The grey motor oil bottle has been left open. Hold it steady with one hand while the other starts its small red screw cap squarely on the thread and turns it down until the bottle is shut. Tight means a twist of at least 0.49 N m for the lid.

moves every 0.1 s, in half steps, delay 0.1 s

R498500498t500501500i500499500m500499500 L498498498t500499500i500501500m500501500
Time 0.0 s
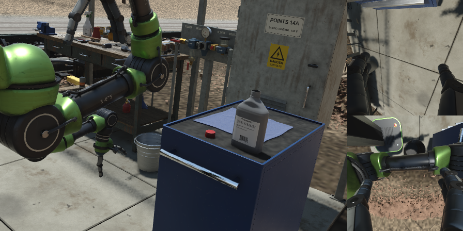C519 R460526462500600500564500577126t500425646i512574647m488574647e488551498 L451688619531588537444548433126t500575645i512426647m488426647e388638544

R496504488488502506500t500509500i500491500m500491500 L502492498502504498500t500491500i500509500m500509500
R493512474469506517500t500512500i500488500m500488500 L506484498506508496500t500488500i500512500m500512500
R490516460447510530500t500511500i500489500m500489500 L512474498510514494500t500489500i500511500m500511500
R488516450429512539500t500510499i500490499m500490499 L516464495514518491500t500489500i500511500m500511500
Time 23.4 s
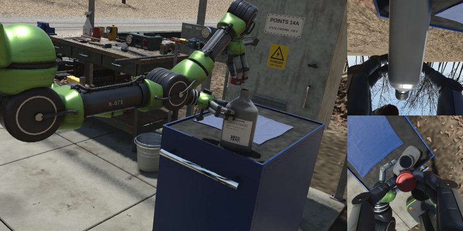C519 R564561552524597507528500404030t500476644i512523646m488525646e503559486 L568594557589517458542500591052t500534645i512465647m488465647e430588530

Lt500469489i500528492m500528492
Lt500472491i500527493m500527493
Lt500473491i500526493m500526493
Lt500474491
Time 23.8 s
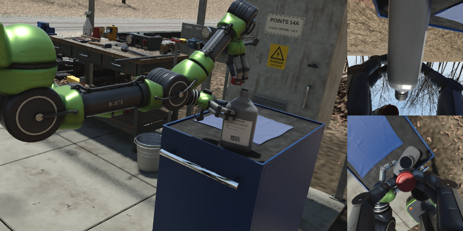C519 R564561552524597507528500404030t500476644i512523646m488525646e503559486 L568594557589517458542500591049t500532644i512465647m488465647e430588530

Lt500475492i500525494m500525494
Li500524494m500524494
R498500500
R512502502500502500500 Lt500476493
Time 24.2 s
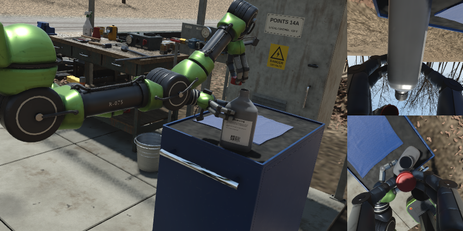C519 R564561552524597507528500404031t500476644i512523646m488525646e503559486 L568594557589517458542500591049t500532644i512465647m488465647e430588530

R526506505500506498500
R538510509
R538512509498506498500
R532516507
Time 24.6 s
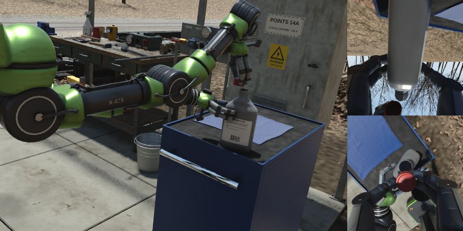C519 R568562553525597507526500403031t500476644i512523646m488525646e503556485 L567594557589517458542500591049t500532644i512465647m488465647e430588530

R524516503
R514512501500502500500
hold
hold
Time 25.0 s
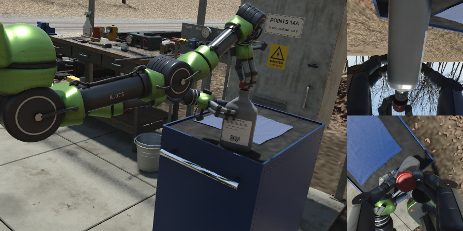C519 R573564554525597505525499403030t500476644i512523646m488525646e504549484 L567594557589517459542500591049t500532644i512465647m488465647e430588530

hold
hold
hold
hold
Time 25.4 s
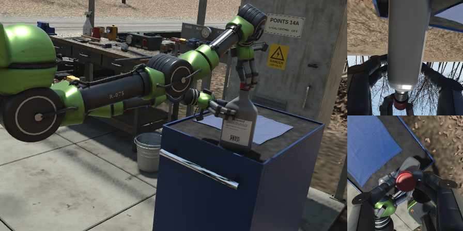C519 R574565554525597506524499403030t500476644i512523646m488525646e504548484 L567594557589517458542500591049t500532644i512465647m488465647e430588530

hold
R492498498
hold
hold
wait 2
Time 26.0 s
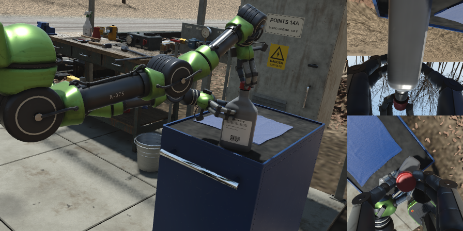C519 R573565554525597506524499403030t500476644i512523646m488525646e504549484 L567594557589517458542500591049t500532644i512465647m488465647e430588530

R494502496
R494506496502500498500
R494510496
R496514496
R496514498
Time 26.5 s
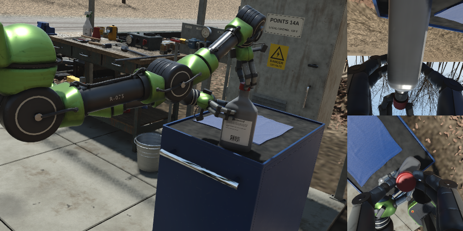C519 R573566554525597506524500403030t500476644i512523646m488525646e504552485 L567594557589517458542500591049t500532644i512465647m488465647e430588530

R496514498
R494514498
R494512498
R496512498
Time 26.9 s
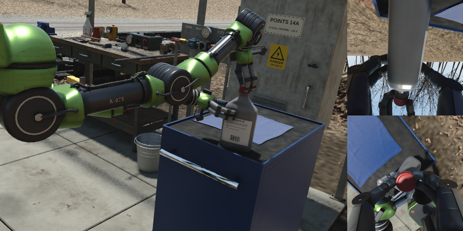C519 R573568554525597506524500403030t500476644i512523646m488525646e504555485 L567594557589517458542500591049t500532644i512465647m488465647e430588530

R496512498t500517495m500481494
hold
hold
Rt500520494i500485495
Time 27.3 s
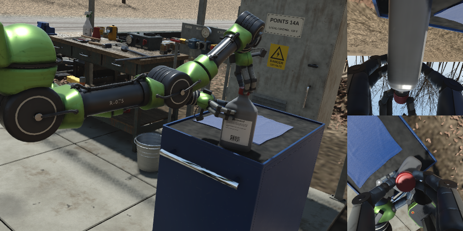C519 R573570554525596506524500403031t500476645i512522645m488524646e504557485 L567594557589517459542500591049t500532644i512466647m488465647e430588530

Rt500522492i500483494m500479493
Rt500525490i500481493m500478492
R496502498i500480493m500477492
hold
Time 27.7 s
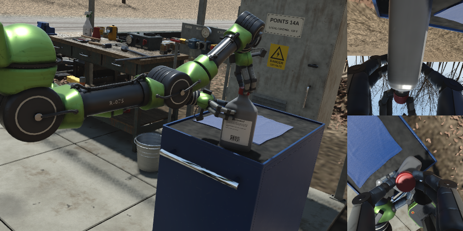C519 R573570554525596507524500403030t500476644i512522645m488524646e504557485 L567594557589517459542500591049t500532644i512466647m488465647e430588530

R496502498500514500500i500481493
R496502498500542500500
R496504500500568500500
R496504500500586500500
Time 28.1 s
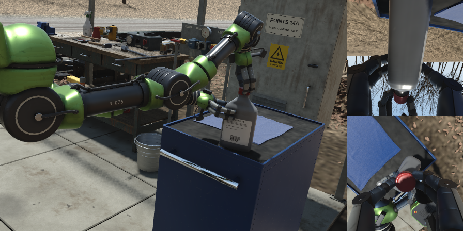C519 R573570554526597504514500401030t500476644i512522645m488524646e504558485 L567594557589517459542500591049t500532644i512466647m488465647e430588530

R496504502500594500500
R498504502500598500500
R498502502500584500500t500512496i500490497m500488497
R496502500500558498500t500499500i500499500m500499500
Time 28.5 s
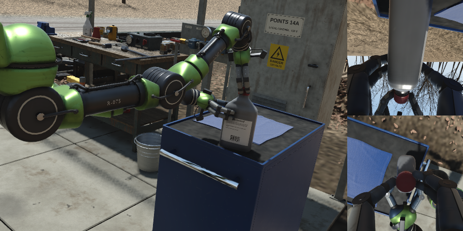C519 R573570554524597491466500406030t500476644i512522645m488524646e500559489 L567594557589517459542500591049t500532645i512466647m488466647e430588530

R494502498498510496500t500498500i500501500m500501500
R494504498498454492500t500498500i500503500m500503500
R492504496498408490500t500497500i500504500m500504500
R492504494497382486500t500497500i500504500m500504500
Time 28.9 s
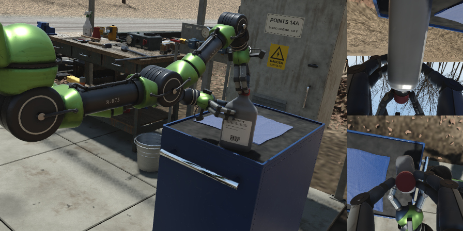C519 R573570554525596490463500407036t500473645i512524646m488526646e498558491 L567594557589517458542500591049t500532645i512466647m488466647e430588530

R492498494501372486500t500497500
R492496494503368486500t500499500i500503500
R494496494505368486500
R494496494508370488500t500499500i500502500
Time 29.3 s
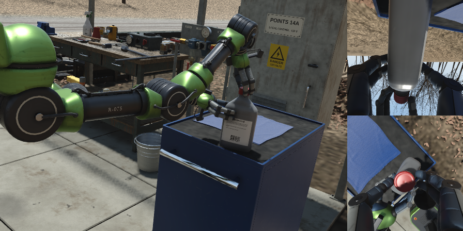C519 R573571554533594509528499404042t500470645i512528646m488530646e503566486 L567594557589517458542500591049t500532645i512466647m488466647e430588530

R496496494510390492500t500503501i500497501m500496500
R494496496508426496500
Rt500504501m500496501
Rt500505500i500495500m500496500
